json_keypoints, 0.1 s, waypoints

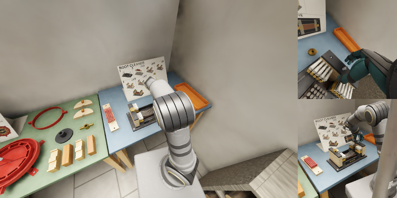R 464 -73 130, 0 0 -100, 21 -98 0, 45, tips 13 11 105, 20 68 105, 5 68 105. Base. Camera 17 140 658, 66 -16 -74, -23 -97 0
{"arm": {"points": [463.9, -73.2, 250.2, 457.6, -41.0, 130.3, 471.2, -104.5, 130.1], "thumb": [12.8, 10.6, 104.5], "index": [19.7, 68.1, 105.1], "middle": [5.2, 68.2, 105.1]}, "base": [0.0, 0.0, 0.000]}

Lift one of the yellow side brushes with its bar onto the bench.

{"arm": {"points": [462.9, -73.1, 209.3, 456.4, -41.1, 89.4, 469.9, -104.7, 89.3], "thumb": [12.9, 10.8, 104.5], "index": [20.6, 69.0, 105.1], "middle": [5.1, 68.0, 105.1]}, "base": [0.7, -0.1, -0.001]}
